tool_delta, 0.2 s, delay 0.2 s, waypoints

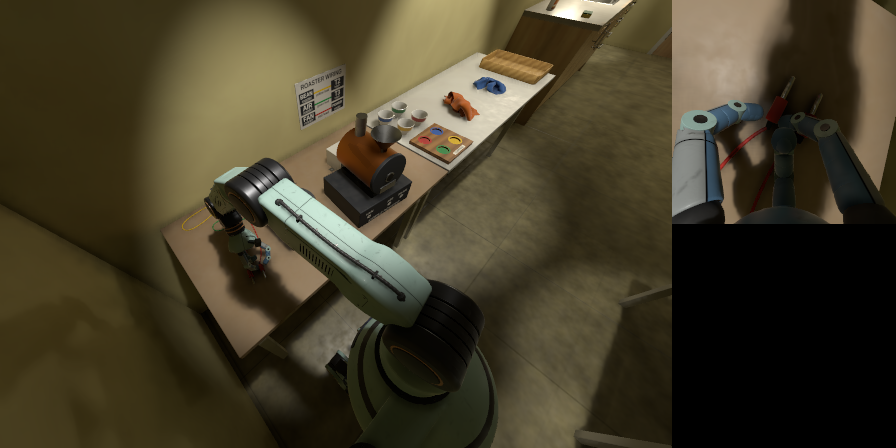R -284 762 353, 28 85 -44, -85 0 -52, 21, tips 0 -34 140, 2 0 142, 18 -10 95. Base. Camera 772, 0 82 58, 100 0 0

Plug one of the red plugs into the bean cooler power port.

R499500501499500502479t500521499i499500500m500500501 B500500500
